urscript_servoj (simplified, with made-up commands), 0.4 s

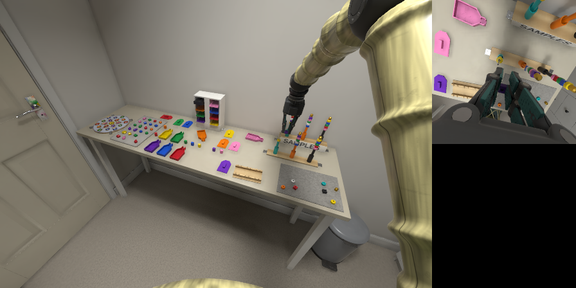R joints 133 -3 -6 78 7 -55 8, 888 -236 1000, 0 -1 -100, -23 -97 1, 15. Torso joints 594. Camera 135 13 1455, 78 11 -62, 14 -99 0
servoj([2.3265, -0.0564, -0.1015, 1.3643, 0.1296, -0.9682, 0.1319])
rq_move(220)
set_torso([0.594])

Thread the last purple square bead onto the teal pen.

servoj([2.2463, -0.0589, -0.0973, 1.2157, 0.1355, -1.0350, 0.1570])
rq_move(254)
